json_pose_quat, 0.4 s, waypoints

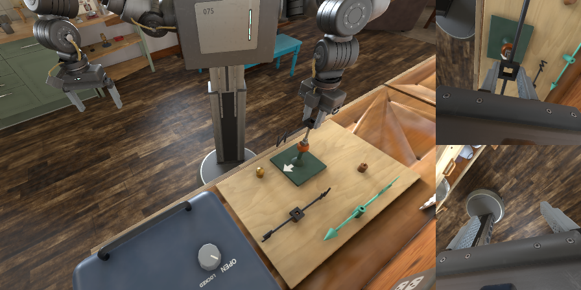R 379 -429 302, 0 0 -100, 0 -100 0, 110. L 461 225 232, 0 0 -100, 87 48 0, 32. Camera 936 -57 679, -67 -2 -74, 5 100 -7
{"right": {"position": [0.379, -0.429, 0.302], "rotation": [0.000, -1.000, 0.000, 0.000], "gripper": 0.110}, "left": {"position": [0.461, 0.225, 0.232], "rotation": [0.001, -0.508, -0.862, -0.001], "gripper": 0.032}}

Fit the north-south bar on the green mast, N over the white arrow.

{"right": {"position": [0.379, -0.430, 0.302]}, "left": {"position": [0.461, 0.225, 0.176], "rotation": [0.001, -0.507, -0.862, -0.001], "gripper": 0.001}}
